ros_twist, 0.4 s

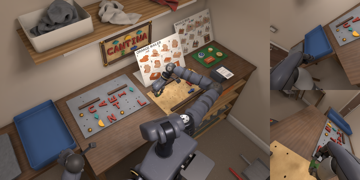R 388 -418 79, 0 0 -100, 24 97 0, 10, tips 16 30 124, 16 63 125, 7 45 63, -10 42 56, -22 42 51. L 360 300 253, 0 0 -100, -100 0 0, 96, tips 15 12 123, 21 -106 124, 4 -106 125, -13 -107 122, -28 -104 102. Base. Camera -139 368 1246, 45 -46 -76, -74 -67 -3

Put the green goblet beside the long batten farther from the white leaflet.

right_twist: {linear: {x: -0.155, y: -0.156, z: 0.000}, angular: {x: -0.01, y: 0.01, z: 0.05}}
right_gripper: {position: 0.000}
right_thumb: {thumb_x: 0.000, thumb_y: 0.000, thumb_z: 0.000}
right_index: {index_x: 0.000, index_y: 0.000, index_z: 0.000}
right_middle: {middle_x: 0.000, middle_y: 0.000, middle_z: 0.000}
right_ring: {ring_x: 0.000, ring_y: 0.000, ring_z: 0.000}
right_little: {little_x: 0.000, little_y: 0.000, little_z: 0.000}
left_twist: {linear: {x: 0.000, y: 0.000, z: 0.000}, angular: {x: 0.00, y: 0.00, z: 0.00}}
left_gripper: {position: 0.096}
left_thumb: {thumb_x: 0.000, thumb_y: 0.000, thumb_z: 0.000}
left_index: {index_x: 0.000, index_y: 0.000, index_z: 0.000}
left_middle: {middle_x: 0.000, middle_y: 0.000, middle_z: 0.000}
left_ring: {ring_x: 0.000, ring_y: 0.000, ring_z: 0.000}
left_little: {little_x: 0.000, little_y: 0.000, little_z: 0.000}
cmd_vel: {linear: {x: 0.000, y: 0.000}, angular: {z: 0.000}}
